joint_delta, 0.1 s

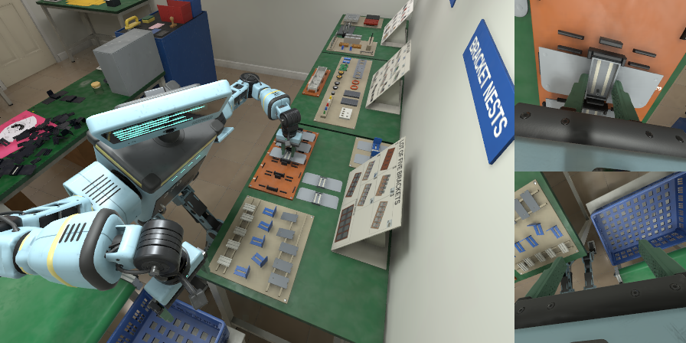R joints 4 136 41 99 130 -89 35, 469 -312 311, 0 0 -100, 0 -100 0, 110. L joints 142 103 -119 128 -99 87 -53, 322 472 31, 1 1 -100, -99 -17 -1, 36. Torso joints 365. Base. Camera 729 -397 923, -39 56 -73, 84 54 -3

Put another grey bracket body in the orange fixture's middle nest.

L494499494498494489500495 B500500500
